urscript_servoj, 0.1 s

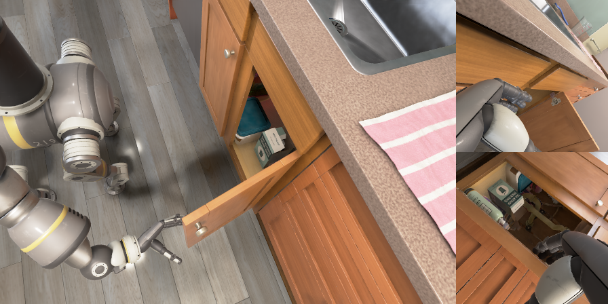R joints 6 27 27 52 143 -58 142, 421 -540 561, 87 -45 -20, 42 89 -16, 81, tips 13 -11 103, 17 89 104, 4 90 105, -11 90 102, -23 86 87. L joints 26 31 -5 119 89 -62 44, 536 86 853, -29 -95 -14, -92 23 32, 81, tips 13 10 103, 18 -89 104, 3 -89 105, -11 -90 102, -24 -88 86. Torso joints 140. Camera 426 -619 1299, 21 37 -91, 96 -25 12
servoj([0.1036, 0.4769, 0.4638, 0.9118, 2.4913, -1.0171, 2.4756]) # right
rq_move(0) # right
set_thumb([0.013, -0.011, 0.103]) # right
set_index([0.017, 0.089, 0.104]) # right
set_middle([0.004, 0.090, 0.105]) # right
set_ring([-0.011, 0.090, 0.102]) # right
set_little([-0.023, 0.086, 0.087]) # right
servoj([0.4558, 0.5332, -0.0888, 2.0803, 1.5474, -1.0817, 0.7754]) # left
rq_move(0) # left
set_thumb([0.013, 0.010, 0.103]) # left
set_index([0.018, -0.089, 0.104]) # left
set_middle([0.003, -0.089, 0.105]) # left
set_ring([-0.011, -0.090, 0.102]) # left
set_little([-0.024, -0.088, 0.086]) # left
set_torso([0.140])

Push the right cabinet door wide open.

servoj([0.1119, 0.4801, 0.4660, 0.9020, 2.4924, -1.0149, 2.4770]) # right
set_thumb([0.013, -0.010, 0.103]) # right
set_middle([0.004, 0.090, 0.106]) # right
set_little([-0.024, 0.088, 0.085]) # right
servoj([0.4560, 0.5337, -0.0882, 2.0815, 1.5474, -1.0818, 0.7759]) # left
